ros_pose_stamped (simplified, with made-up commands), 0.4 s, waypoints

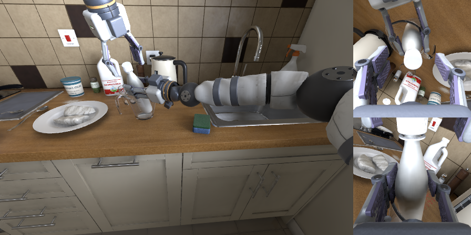R 584 111 163, 60 80 -5, 74 -53 41, 48. L 549 117 239, 41 -9 -91, -59 74 -34, 78. Camera 90 -7 322, 85 -6 -53, -7 -100 0
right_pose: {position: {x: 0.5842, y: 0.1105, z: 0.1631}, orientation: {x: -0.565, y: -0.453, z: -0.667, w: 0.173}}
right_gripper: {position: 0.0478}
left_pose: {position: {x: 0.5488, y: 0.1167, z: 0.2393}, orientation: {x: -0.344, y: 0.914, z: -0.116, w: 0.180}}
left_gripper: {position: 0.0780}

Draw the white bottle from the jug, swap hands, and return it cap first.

right_pose: {position: {x: 0.5842, y: 0.1104, z: 0.1633}, orientation: {x: -0.565, y: -0.453, z: -0.668, w: 0.173}}
right_gripper: {position: 0.0391}
left_pose: {position: {x: 0.5401, y: 0.1236, z: 0.2525}, orientation: {x: -0.655, y: 0.724, z: -0.187, w: 0.107}}
